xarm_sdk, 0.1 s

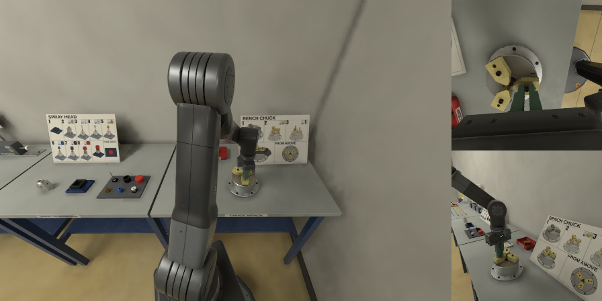R 350 -334 973, 0 0 -100, -96 29 0, 8. Base. Camera -90 -37 1543, 72 -32 -62, -40 -92 0
arm.set_servo_cartesian([349.6, -334.4, 972.5, 179.8, -0.2, -106.9])
arm.set_gripper_position(65)
base.move(0.0, 0.0, 0.0)

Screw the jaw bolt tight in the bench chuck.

arm.set_servo_cartesian([349.7, -334.3, 972.9, 179.7, -0.1, -135.9])
arm.set_gripper_position(0)
base.move(0.1, 0.0, 0.0)
